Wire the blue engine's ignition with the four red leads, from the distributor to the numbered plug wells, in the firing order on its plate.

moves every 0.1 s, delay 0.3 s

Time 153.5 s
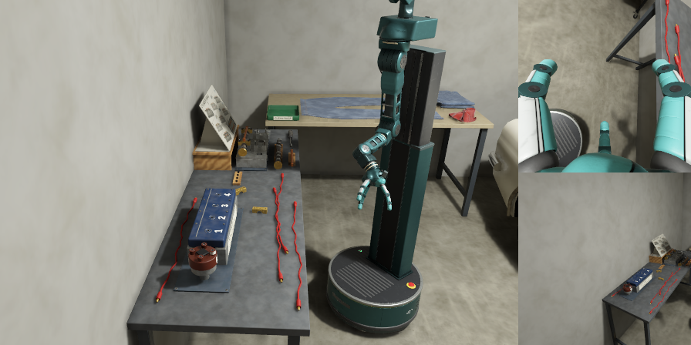C526 R617741657476571434406499533148t500416653i573542653m427542653e657688750

hold
R496502502501498502500t500506500i495497500m505497500
R489506505503495505500t500512500i490494500m510494500
R480510509506492508500i490494500m510494500
R472513512508489510500t500509500i491495500m509495500
R466515516510485512500t500506500i491495500m509495500
R461517519511483513500t500505500i491495500m509495500
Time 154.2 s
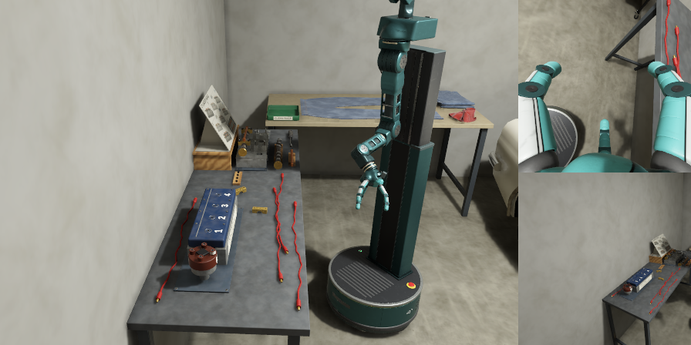C526 R614743659476572435404494529134t500424653i565538653m435538653e656688749

R459516522513481513500t500505500i491495500m509495500
R458513522513481512500t500507500i491495500m509495500
R457511523513480511500t500508500i491495500m509495500
R457509524514480510500t500508500i490494500m510494500
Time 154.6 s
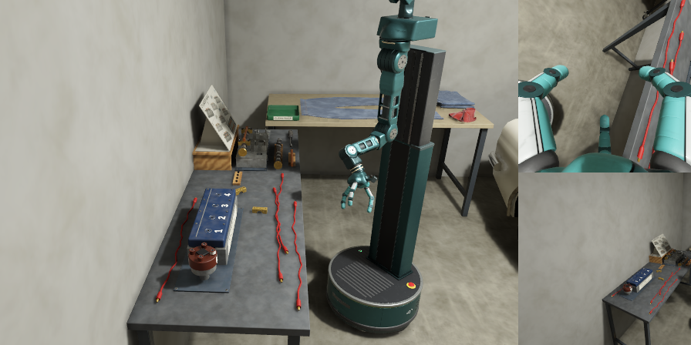C526 R600749666477577440403476506113t500433653i555532653m445532653e650689741

R457507525514480509500t500508500i490494500m510494500
R457504526515480508500t500508500i490494500m510494500
R458502527515480508500t500508500i490494500m510494500
R458499528515479507500t500508500i489494500m511494500
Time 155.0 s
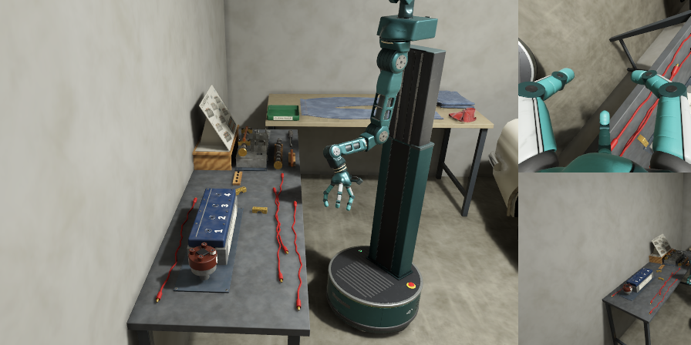C526 R584753677482584449411464473090t500442653i544526653m456526653e637689734

R458497528514479506500t500511500i495497500m505497500
R459494528515479506500t500512500i495497500m505497500
R461490528516479505500t500512500
R462486528516479504500t500505499i491495498m509495498
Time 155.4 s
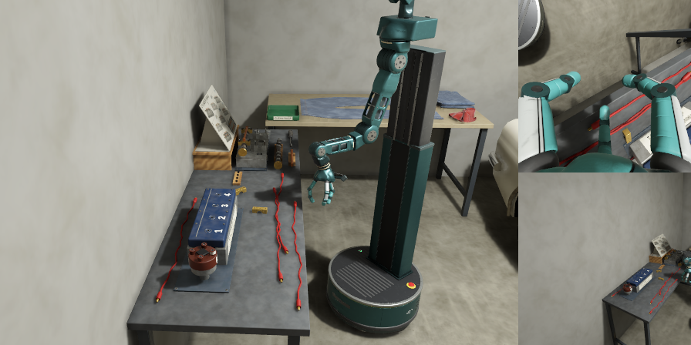C526 R567754689487591462427465442066t500452653i532519653m468519653e623686728

R464481529516480502500t500517494i477487490m523487490
R466478530517481501500t500502499i499499499m501499499
R467475530518482500500t500501501i506504502m494504502
R468473529519482499500
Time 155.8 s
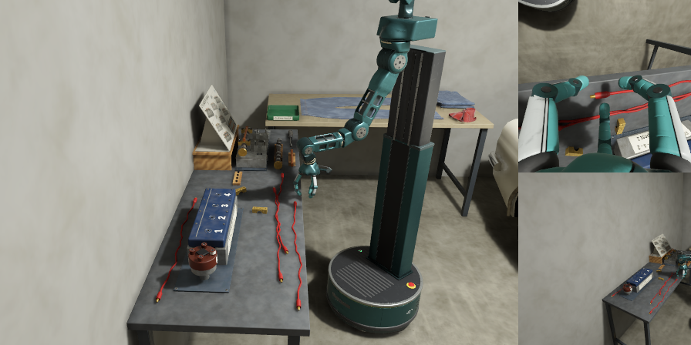C526 R550749704492598481452479415041t500466651i522513651m477513651e607679723

R470471528519482498500
R471470528518482498500
R471470528517483498500
R472471527517484498500
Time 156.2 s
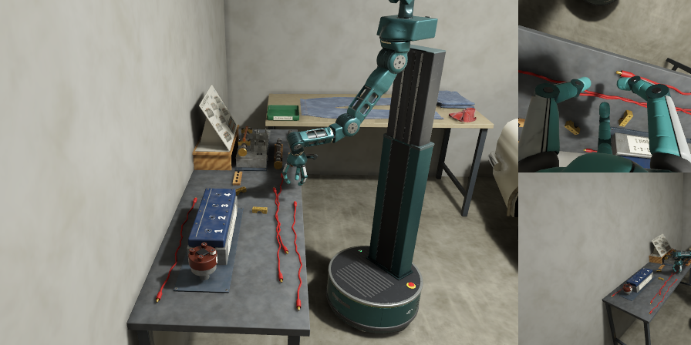C526 R539740716496600501473500404047t500467652i527516652m473516652e599673721

R476475524516485498500
R480479520513487499500
R485483515510490499500
R488487511508493499500
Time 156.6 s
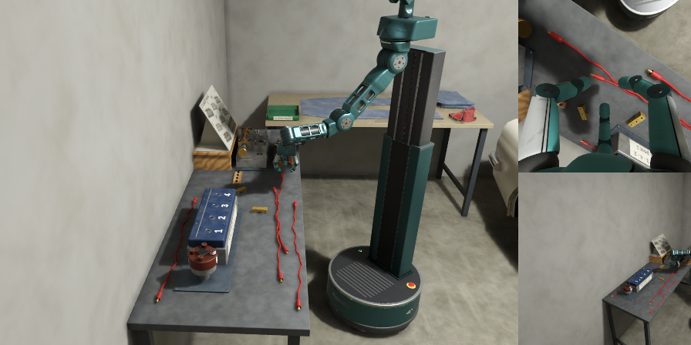C526 R528728728498597524497524403049t500467652i528516653m472516653e591667719

R493492507505496499500
hold
hold
hold
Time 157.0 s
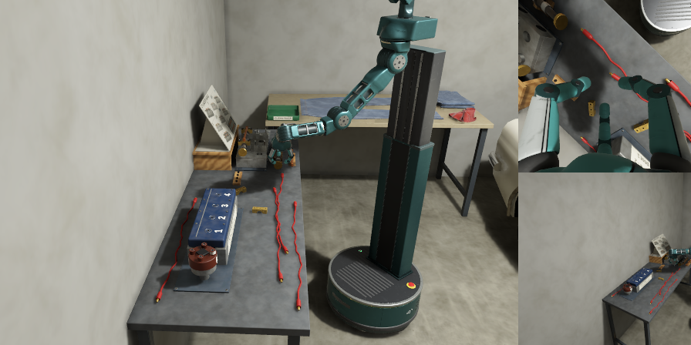C526 R522721735496593537510537408049t500467652i528516653m472516653e588664719

hold
B505500499
B513500497
B523500495
B532500493
